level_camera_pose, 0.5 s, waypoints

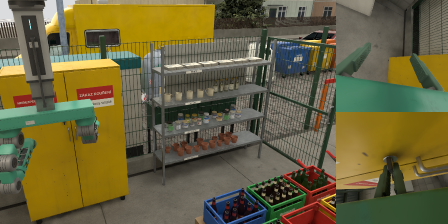R -932 1048 2457, -89 0 46, 0 100 0, 10. L -1218 1114 1783, -70 71 9, -25 -36 90, 104. Base. Camera 2238, 0 36 93, 100 0 0
R267762864411500546500600500010 L196778696430571509475464590104 B500500500

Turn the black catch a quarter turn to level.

R267762864411500546500600500036
